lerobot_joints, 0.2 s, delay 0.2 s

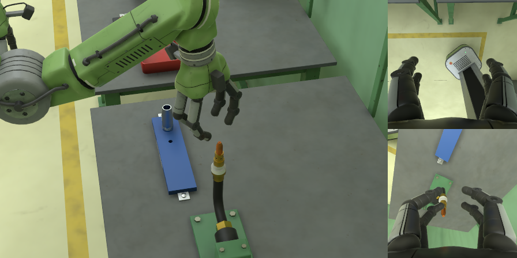R joints 41 28 22 72 119 150 85, 495 -559 232, 12 -9 -99, 98 -14 13, 36, tips 18 -26 146, 18 26 146, -18 26 146, -18 -25 146. L joints -42 -23 83 50 127 139 -141, 382 -74 186, 1 -2 -100, -64 -77 1, 126, tips 18 74 147, 18 -74 147, -18 -74 147, -18 74 147. Torso joints 789. Base. Camera -165 -1101 979, 56 49 -67, 66 -75 0
{"right_j1.pos": 41.3, "right_j2.pos": 28.2, "right_j3.pos": 22.5, "right_j4.pos": 71.8, "right_j5.pos": 118.6, "right_j6.pos": 150.2, "right_j7.pos": 85.2, "right_grip.pos": 29, "right_thumb_x.pos": 18.0, "right_thumb_y.pos": -26.0, "right_thumb_z.pos": 146.2, "right_index_x.pos": 18.4, "right_index_y.pos": 26.1, "right_index_z.pos": 146.5, "right_middle_x.pos": -18.4, "right_middle_y.pos": 26.1, "right_middle_z.pos": 146.3, "right_ring_x.pos": -18.4, "right_ring_y.pos": -25.5, "right_ring_z.pos": 146.1, "left_j1.pos": -41.5, "left_j2.pos": -22.9, "left_j3.pos": 82.9, "left_j4.pos": 50.0, "left_j5.pos": 127.3, "left_j6.pos": 139.4, "left_j7.pos": -141.2, "left_grip.pos": 100, "left_thumb_x.pos": 18.4, "left_thumb_y.pos": 74.0, "left_thumb_z.pos": 146.6, "left_index_x.pos": 18.4, "left_index_y.pos": -74.1, "left_index_z.pos": 146.5, "left_middle_x.pos": -18.4, "left_middle_y.pos": -74.1, "left_middle_z.pos": 146.5, "left_ring_x.pos": -18.4, "left_ring_y.pos": 74.1, "left_ring_z.pos": 146.5, "t1.pos": 789.3, "forward.pos": 0.0, "left.pos": 0.0, "turn_left.pos": 0.0}

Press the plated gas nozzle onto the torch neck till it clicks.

{"right_j1.pos": 34.5, "right_j2.pos": 19.3, "right_j3.pos": 23.1, "right_j4.pos": 80.3, "right_j5.pos": 131.3, "right_j6.pos": 132.4, "right_j7.pos": 53.4, "right_grip.pos": 28, "right_thumb_x.pos": 18.0, "right_thumb_y.pos": -26.1, "right_thumb_z.pos": 146.1, "right_index_x.pos": 18.4, "right_index_y.pos": 25.6, "right_index_z.pos": 146.4, "right_middle_x.pos": -18.4, "right_middle_y.pos": 26.2, "right_middle_z.pos": 146.3, "right_ring_x.pos": -18.4, "right_ring_y.pos": -25.6, "right_ring_z.pos": 146.1, "left_j1.pos": -41.6, "left_j2.pos": -22.9, "left_j3.pos": 82.9, "left_j4.pos": 50.0, "left_j5.pos": 127.3, "left_j6.pos": 139.4, "left_j7.pos": -141.2, "left_grip.pos": 100, "left_thumb_x.pos": 18.4, "left_thumb_y.pos": 74.0, "left_thumb_z.pos": 146.6, "left_index_x.pos": 18.4, "left_index_y.pos": -74.1, "left_index_z.pos": 146.5, "left_middle_x.pos": -18.4, "left_middle_y.pos": -74.1, "left_middle_z.pos": 146.5, "left_ring_x.pos": -18.4, "left_ring_y.pos": 74.1, "left_ring_z.pos": 146.5, "t1.pos": 789.4, "forward.pos": 0.1, "left.pos": 0.0, "turn_left.pos": 0.0}
